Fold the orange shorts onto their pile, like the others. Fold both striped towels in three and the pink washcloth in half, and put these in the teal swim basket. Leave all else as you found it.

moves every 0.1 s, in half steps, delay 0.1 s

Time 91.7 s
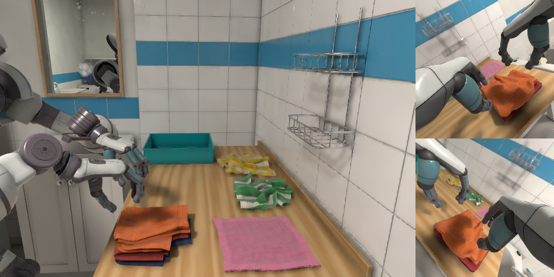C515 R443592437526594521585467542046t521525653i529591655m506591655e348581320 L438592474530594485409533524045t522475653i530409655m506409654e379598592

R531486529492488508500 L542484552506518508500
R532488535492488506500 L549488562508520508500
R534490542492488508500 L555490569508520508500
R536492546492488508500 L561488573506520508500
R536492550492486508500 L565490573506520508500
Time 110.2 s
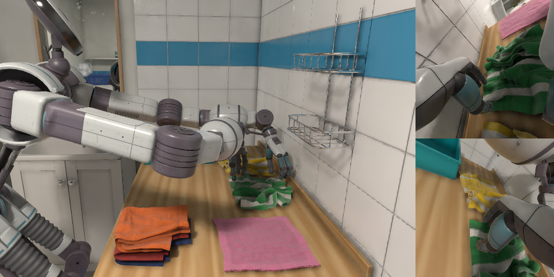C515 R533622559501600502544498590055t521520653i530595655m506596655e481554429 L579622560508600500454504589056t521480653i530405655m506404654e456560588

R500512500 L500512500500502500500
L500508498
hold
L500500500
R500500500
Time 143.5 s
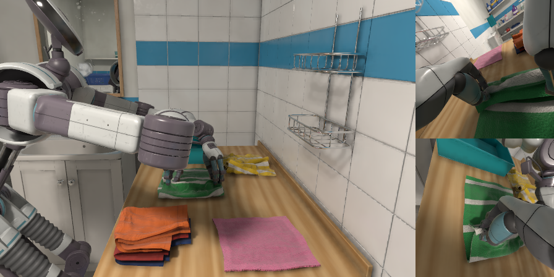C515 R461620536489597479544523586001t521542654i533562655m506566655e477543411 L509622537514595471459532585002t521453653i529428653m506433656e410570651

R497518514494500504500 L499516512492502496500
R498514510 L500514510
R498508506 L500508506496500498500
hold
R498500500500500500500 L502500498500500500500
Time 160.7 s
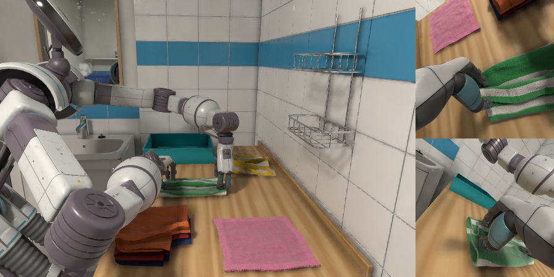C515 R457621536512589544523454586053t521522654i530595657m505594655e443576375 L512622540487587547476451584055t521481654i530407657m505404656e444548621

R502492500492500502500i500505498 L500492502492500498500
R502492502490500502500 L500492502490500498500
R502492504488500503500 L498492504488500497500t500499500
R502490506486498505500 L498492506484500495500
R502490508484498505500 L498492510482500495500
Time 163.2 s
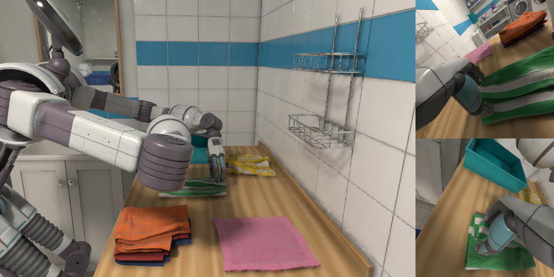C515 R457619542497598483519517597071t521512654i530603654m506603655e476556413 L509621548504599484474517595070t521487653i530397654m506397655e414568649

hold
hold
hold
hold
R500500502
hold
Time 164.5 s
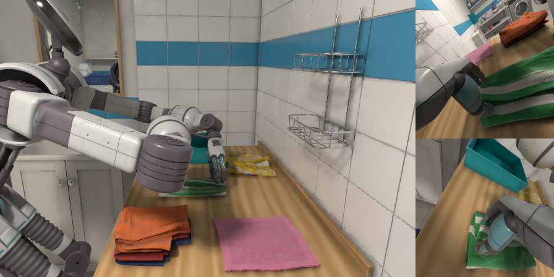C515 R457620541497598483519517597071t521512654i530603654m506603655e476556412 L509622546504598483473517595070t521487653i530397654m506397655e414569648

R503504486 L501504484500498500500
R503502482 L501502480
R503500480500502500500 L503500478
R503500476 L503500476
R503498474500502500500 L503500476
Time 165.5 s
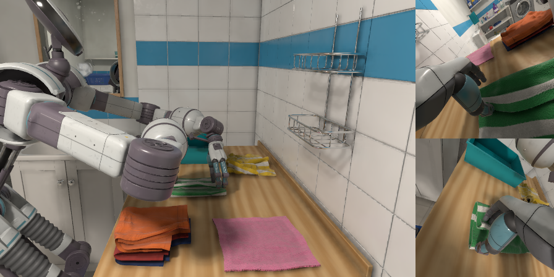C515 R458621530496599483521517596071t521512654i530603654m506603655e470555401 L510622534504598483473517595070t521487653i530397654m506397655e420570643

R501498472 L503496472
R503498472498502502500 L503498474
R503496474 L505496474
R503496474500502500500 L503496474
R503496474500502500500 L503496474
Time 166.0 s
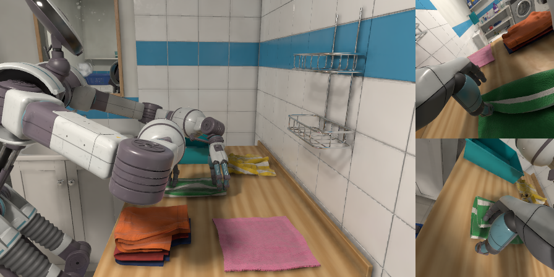C515 R459620523495598483523518596071t521512654i530603654m506603655e467554394 L511621527504598483473517595070t521487653i530397654m506397655e423570639

R503496474500502500500 L503496476
R503496476500502500500 L503496476
R501496478500502500500e489484481 L503496478
R503496480e489488481 L503496480
R503494482e489490483 L503496482
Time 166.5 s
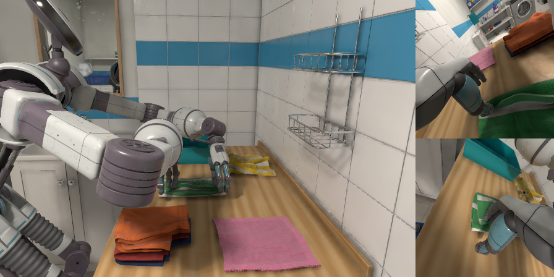C515 R459619517495598483525517595071t521512654i530603654m506603655e463552387 L512620521505598483473517595070t521487653i530397654m506397655e427570636

R501496484 L501496484
R502496490500502500500 L500498490
R500500496
hold
hold
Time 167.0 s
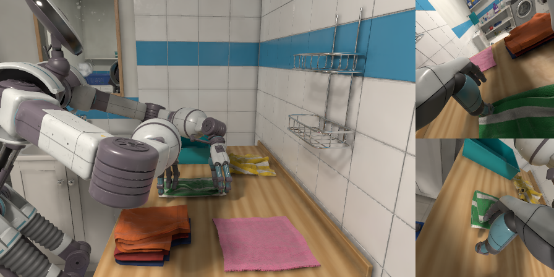C515 R460618514495598483526517595071t521512654i530603654m506603655e460550384 L512620519505598483473517595070t521487653i530397654m506397655e428570634

hold
R500494496t500505500i500496500m500496500 L500494496t500496500i500504500m500504500
R502488494t500507500i500493500m500493500 L500488494502500500500t500493500i500508500m500507500
R502482492502500498500i500490501m500494500 L500482494t500490500i500510501m500505500
R500482492t500504500i500495501m500494500 L500480494504500500500t500496500i500505501m500505500
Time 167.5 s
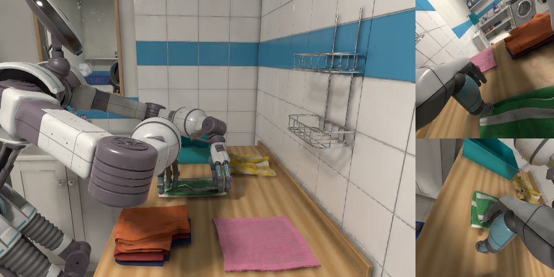C515 R460617514495598483526517595061t522517654i530598654m506598655e460550383 L512618518505599484473517595060t521482653i530402654m506402655e429569634

R500482494504500500500t500503500i500496500m500495500 L500480496t500497500i500504500m500505500e512480499
R500482496504500500500t500503500 L500480496504502500500t500501500m500501500
R502486500504498498500t500504500 L500486502504502502500t501494499i500506499m500502499
R502490508506498498500t500504499i500496499m500498499 L500488508506502502500t500499500i500501500m500502500
R503494518506498498500t500501500i500499500m500500499 L499494520508500502500t500499500i500501500m500501500
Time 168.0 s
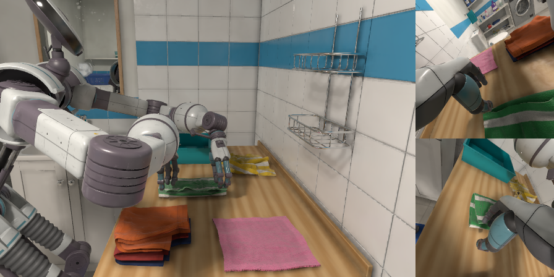C515 R460613513497599487525514596050t522522654i530593655m506593655e458548381 L512614518504599487474514595048t522476653i530410654m506406654e431565633

R503494530508498498500t500501500 L497494532508500502500i500498500m500501500
R504496542508498498500m500501500 L496494542508502502500
R504498546508498498500e521506529 L494496548508502502500
R504498544508496498500 L496498546508502502500
R502498538508496496500 L496498542508500502500
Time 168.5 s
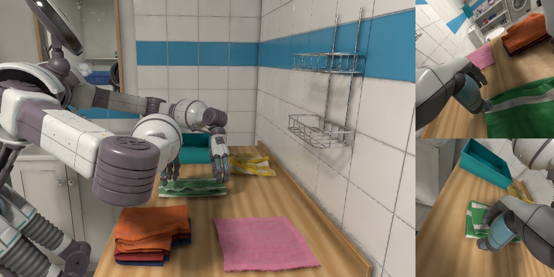C515 R461611522498600493524507597048t522524653i530592655m506592654e461550385 L511613527502600494474507596048t521477653i530408654m506408654e429562637

R503504530506498498500 L495504532506502502500
R503508524504498498500 L497506524
R503512522504496500500 L497514520504502502500
R501516520504496500500 L499518518e496496506
R501520516504498498500 L499520514504502500500
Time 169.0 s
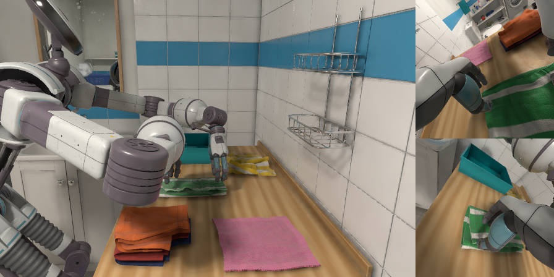C515 R462613529499600498521503598048t522524653i530592655m506593654e464552390 L510614535501600498475502597048t521477653i530408654m506408654e427561640

R502522510502498498500 L499520512
R502520508502498500500 L498518508
R502514506502498500500 L498516506502500500500
R500508504 L500508504
R500504502
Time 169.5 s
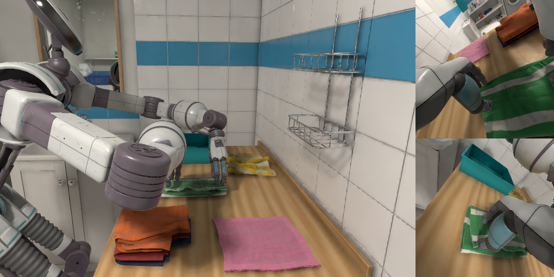C515 R462618532500600499519501598048t522524653i530592655m506593654e465556392 L510619537501600500476500597048t521477653i530408654m506408654e426561640

hold
R500500500 L500500500
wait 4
R500498498
hold
hold
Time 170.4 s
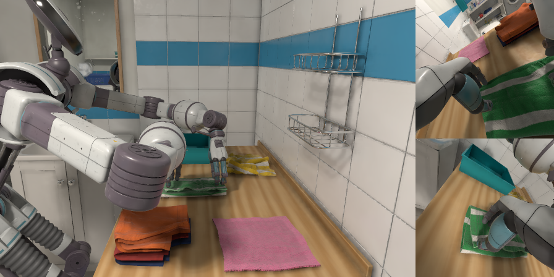C515 R462618532500600499519501598048t522524653i530592655m506593654e465556392 L510619537501600500476500597048t521477653i530408654m506408654e426561640

hold
R500506502 L500506500
R500516502 L500516500
R500524502 L500524502
R500526502 L500528502
R500526502 L500528502
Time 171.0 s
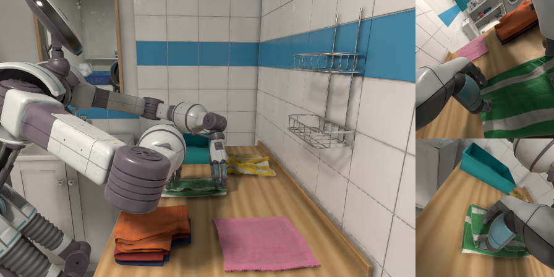C515 R462621532500600499519501598048t522524653i530592655m506593654e465557392 L510622537501600500476500597048t521477653i530408654m506408654e426563640

R500524502 L500528500
R500522502 L500522500
R500518502 L500518500
R500514500 L500514502
R500510500i500501500m500500501 Lt500499500
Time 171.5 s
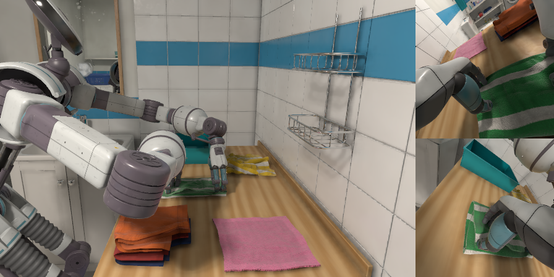C515 R462626533500600500519500598048t522524653i530591655m506592654e464561393 L510627537501600500476500597048t521477653i530408654m506408654e425566639

L500508502i500499501
hold
L500510502m499499501
Ri501502501
hold
Ri501502500m500501501 Li500499500
hold
Ri500503500
Lt501499501i500498500
Rm500502500
Lm500500501
Lt501500500
Li501499500
hold
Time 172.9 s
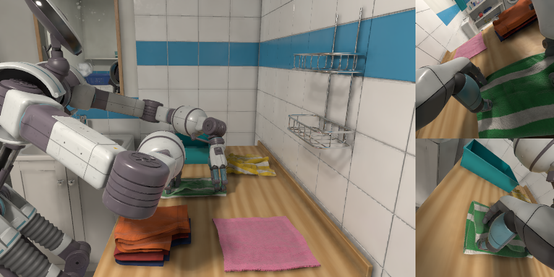C515 R462626533500600500519500598048t521524653i530592654m506592654e464561393 L510627538501600500476501597048t521476654i530408654m506408655e425566640

hold
R500508500500500500500t500504500i500498500m500497500 L500510500500500502500t500495500i500503501m500504500
R500508500502500500500t500505500i500496500m500495500 L500510500498500502500t500494499i500504500m500506499
Rt500505500i500496500 Li500505500
Rt500505500i500496500m500495500 L500510502498500500500t500495500i500506500m500506500
Rt500505500i500496500m500495500 L500510502
Rt500505500i500495500m500495500 Lt500496500i500506500m500505500
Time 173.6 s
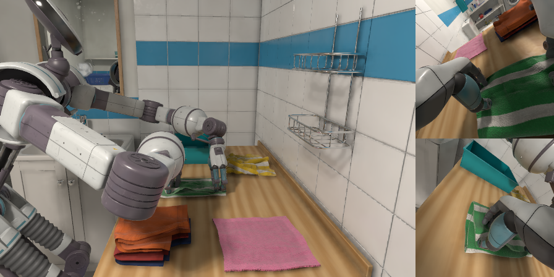C515 R462626533501600501519499598040t521528654i530588654m506587654e463561392 L510627537501600498476502597038t521472653i530413655m506414655e424566640

Rt500506500i500495500m500495500 Lt500494500i500507500m500506500
Rt501506500i500495500m500495500 L500512502i500507500
Rt501506500i500495500m500495500 Lt500494500i500508500m500505500
Rt501506500i500495500m500495500 Lt500498499i500508499m500506499
Rt500507500i500494500m500495500 Li500509499m500506500
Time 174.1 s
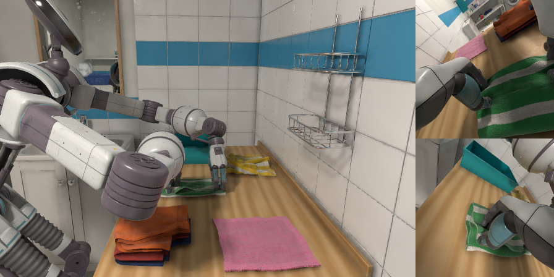C515 R462626533501600501519499598028t521533654i530582655m506581655e463561392 L510627537502600498476502597028t521469654i530421656m506420655e424567640

Rt500507499i500494500m500494500 Li500509499m500505500
Rt500508499i500494500m500494500 L500510502i500503499m500505500
Rt500508499i500493499m500494499 Lm500506500
Ri500492499m500493499 Lm500506500
Rt501501499i500495499m500493499 Lm500506500
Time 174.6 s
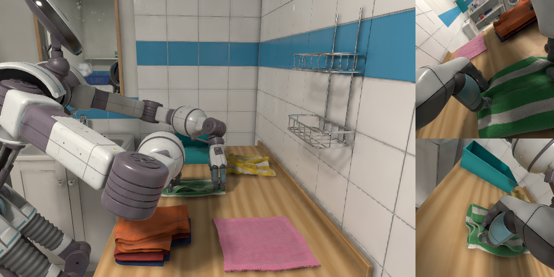C515 R462626533501600501519499598016t520539654i530576655m506575655e464561392 L510627537501600498476502597022t521469653i530426655m506428655e424567640

Ri500498499 Lt500497500m500502499
Rt501507499i500495499m500498499 L502512502t501487498i500507498m500504498
Rt502517496i500489497m501496498 Lt502478495i499513496m501507497
Rt503526492i500483494m501493496 Lt502472492i499517494m501509496
Rt504528490i499482493m501491496 L500510502i499514495m500508497
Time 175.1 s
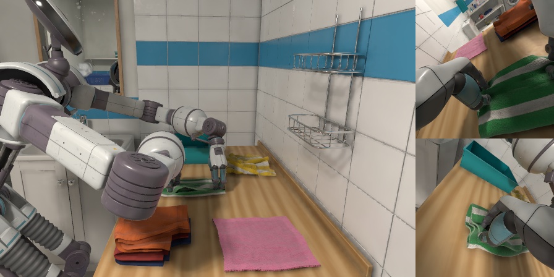C515 R462626533501600501519499598009t520543653i530572655m506571654e464561392 L510627537501600498476502597006t523459652i529432653m506433654e424567640

Lt501481494i500513495m500507497
Rt504525491 L500510504t502480493i500514495m500508497
Li500515495m501508497
Lt502479493m501509497
Ri500483494 Li500516494
Lt501477493m500509497
Lt501477492i499516494m500509496
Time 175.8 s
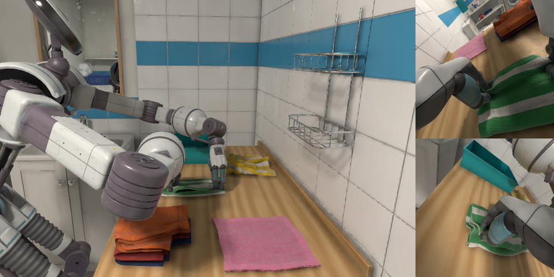C515 R462626533501600501519499598006t520544653i530571655m506570654e463561392 L510627537502600498476503597003t523458652i531434654m506436654e424567640

Rt504526490i499483493m500492497 Lt501476492m500510496
Li498517493
Lt501475491m501510496
R500510500i499482493 Li499517493
Li500518493
R500508500 Lm501510495
R500502500m501492497 L502506504t502474491
R500496500 L500500504
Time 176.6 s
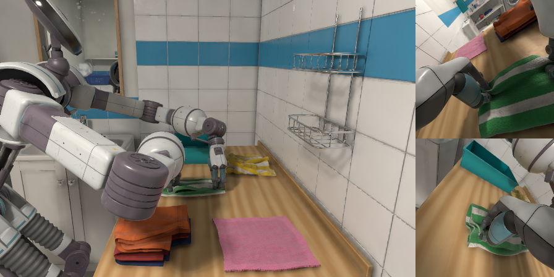C515 R462626533501600501519499598006t520544653i530570655m506570654e464561392 L510627537502600498476503597001t523458653i531435655m505438654e424567640

R500488500 L500492504502500502500t501473491
R500480500 L500482504i497518493m502509496
R500472500 L500474502m502509496
R500468502 L498468502500500502500t501473490i498519492
R498466502m500492496 L498466504t501472490
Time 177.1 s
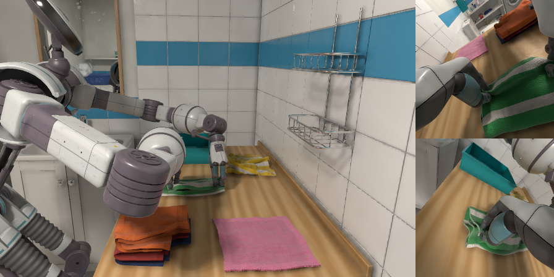C515 R462621533500600501519499598005t520544653i530570655m506569654e464559392 L510623538501600499476502597000t523458654i529435655m506440654e425565640

R498464504 L500464504
R500462504 L500462506
R500460506 L498460506502498502500
R498462510 L498460510e502474510
R495462516 L497462512e499472512
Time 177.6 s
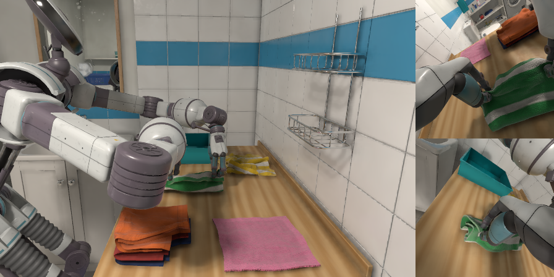C515 R462612534500600501519499598005t520544653i530570655m506569654e466555393 L509613539499600499476501597000t525458654i533436655m506440654e425561641

R497462518 L497464518
R497462520e517476521 L495464518
R497466520498500502500 L495466518502502500500
R495470518 L495470516
R497476516 L499476516
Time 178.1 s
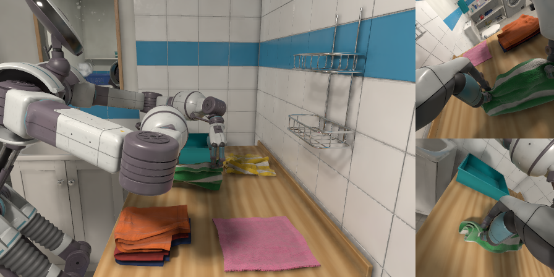C515 R461603538500600500519500598005t520544653i530570655m506569654e470551398 L509604543499600500476500597000t525458654i533436655m506440654e424556644

R497480514 L499480514
hold
R500496502 L498494502
hold
hold
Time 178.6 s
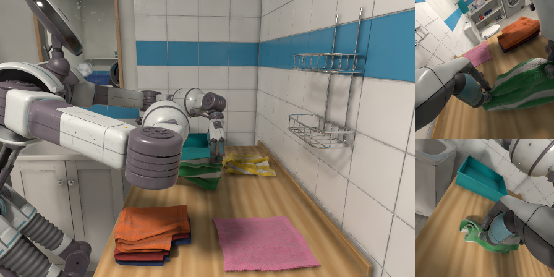C515 R461599541500600500519500598005t520544653i530570655m506569654e472549401 L508601546499600500476499597000t525458654i533436655m506440654e423554646

hold
hold
hold
hold
hold
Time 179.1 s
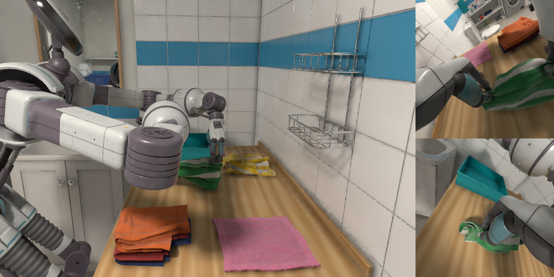C515 R461599540500600500519500598005t520544653i530570655m506569654e472549401 L508601546499600500476499597000t525458654i533436655m506440654e423554646

hold
hold
hold
hold
hold
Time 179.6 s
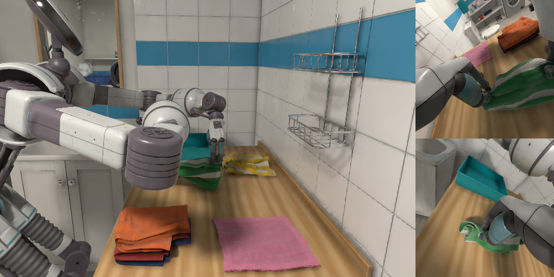C515 R461599540500600500519500598005t520544653i530570655m506569654e472549401 L508601546499600500476499597000t525458654i533436655m506440654e423554646

hold
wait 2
R498490506 L500492504
R497480512 L498482510
R497474516 L497474516
R497472518 L495472518
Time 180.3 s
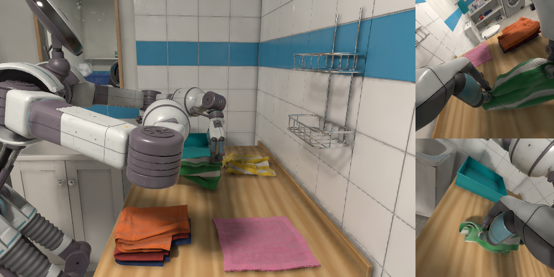C515 R461598541500600500519500598005t520544653i530570655m506569654e473548402 L508599546499600500476499597000t525458654i533436655m506440654e423553646

R495470520 L495470518
R495468520 L495468520
R495466522 L495466522e491480512
R495464526 L495464524e489476514
R493464528 L495462526
